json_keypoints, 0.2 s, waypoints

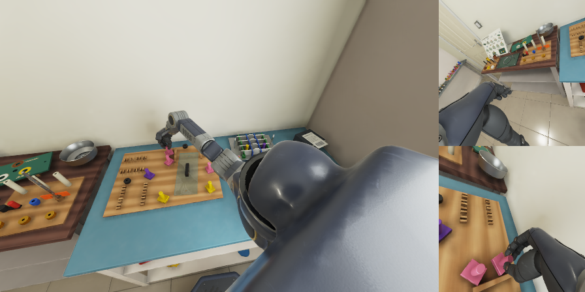R 677 -368 71, 0 0 -100, 99 15 0, 8, tips 15 33 124, 24 57 125, 6 56 125, -10 40 59, -21 40 53. L 354 394 344, 0 0 -100, -100 0 0, 96, tips 15 12 123, 21 -106 124, 4 -106 125, -13 -107 122, -28 -104 102. Base. Head -52 44. Camera 84 -64 663, 44 -57 -70, -79 -62 0
{"right": {"points": [677.0, -368.3, 190.6, 662.9, -370.2, 70.6, 691.0, -365.9, 70.6], "thumb": [15.3, 33.3, 124.0], "index": [23.6, 57.3, 125.4], "middle": [6.4, 56.0, 125.3], "ring": [-9.8, 40.1, 59.1], "little": [-21.2, 39.7, 53.2]}, "left": {"points": [354.6, 394.5, 463.5, 296.3, 394.4, 343.7, 412.3, 394.3, 343.4], "thumb": [15.1, 12.1, 123.1], "index": [21.1, -105.7, 124.2], "middle": [4.0, -106.2, 125.3], "ring": [-12.5, -106.9, 121.6], "little": [-28.1, -104.4, 102.2]}, "base": [0.0, 0.0, 0.000], "head": [-0.906, 0.769]}

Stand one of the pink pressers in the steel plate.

{"right": {"points": [675.4, -368.2, 218.2, 665.7, -369.8, 98.2, 685.5, -366.9, 98.2], "thumb": [16.3, 42.0, 121.3], "index": [22.6, 51.8, 123.6], "middle": [6.1, 52.4, 123.5], "ring": [-9.8, 41.2, 56.9], "little": [-21.2, 40.7, 51.6]}, "left": {"points": [354.6, 394.8, 463.4, 296.4, 394.7, 343.5, 412.4, 394.6, 343.3]}, "base": [-0.1, 0.1, 0.000]}
